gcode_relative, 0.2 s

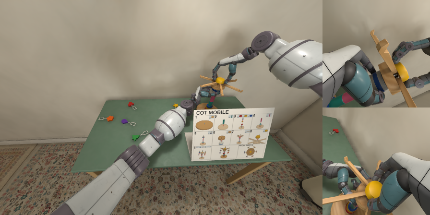R 847 -417 299, -1 0 -100, 79 62 -1, 47, tips 22 23 154, 34 91 155, 9 91 154. L 845 -406 215, 1 -99 14, -100 -1 0, 30, tips 21 -24 153, 21 -93 155, 9 -56 78. Base. Head -2 43. Camera 228 -3 644, 73 -3 -69, -4 -100 0

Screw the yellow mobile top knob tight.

T1 G91 G1 X0.0 Y0.0 Z0.0 A-0.2 B0.1 C-17.1 S44.5
T1 M100 (thumb) 0.0 -0.9 0.2
T1 M100 (middle) 0.1 1.3 -0.1
T2 G91 G1 X0.0 Y0.0 Z0.0 A0.0 B0.0 C0.0 S14.6
